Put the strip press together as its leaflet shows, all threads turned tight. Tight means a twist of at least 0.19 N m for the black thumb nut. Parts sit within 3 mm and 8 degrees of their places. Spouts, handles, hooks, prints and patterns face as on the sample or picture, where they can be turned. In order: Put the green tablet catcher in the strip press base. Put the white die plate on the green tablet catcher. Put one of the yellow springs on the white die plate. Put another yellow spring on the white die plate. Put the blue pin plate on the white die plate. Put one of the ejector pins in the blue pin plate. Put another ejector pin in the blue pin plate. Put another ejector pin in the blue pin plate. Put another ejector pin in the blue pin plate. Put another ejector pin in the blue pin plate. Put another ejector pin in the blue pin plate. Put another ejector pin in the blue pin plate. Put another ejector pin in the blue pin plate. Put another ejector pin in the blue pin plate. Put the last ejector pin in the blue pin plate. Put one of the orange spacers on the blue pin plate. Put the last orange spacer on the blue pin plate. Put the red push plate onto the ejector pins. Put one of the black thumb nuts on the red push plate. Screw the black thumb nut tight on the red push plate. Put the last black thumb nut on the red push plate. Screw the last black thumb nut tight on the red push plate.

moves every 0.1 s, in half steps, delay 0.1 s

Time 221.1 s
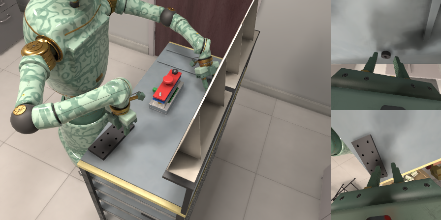C551 R469713398500600500577500437030e401670376 L566735473532579448585501553045e511696563

L502508496
L502504499
hold
hold
L498498501500500500475
hold
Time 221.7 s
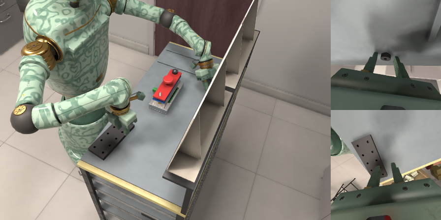C551 R469713398500600500577500437030e401670376 L566737472532579448585501553045e511697562

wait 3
L498498501500500500492
hold
hold
L493488497
L482474496
L462460488
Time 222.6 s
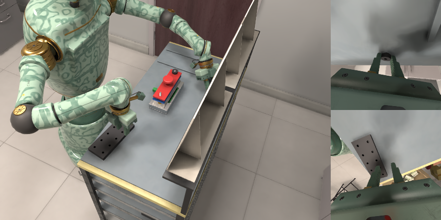C551 R469713398500600500577500437030e401670376 L565735472532579448585501553026e511696563

L443452482
L428446476
L422444470500502500500
L419444467
L418446465
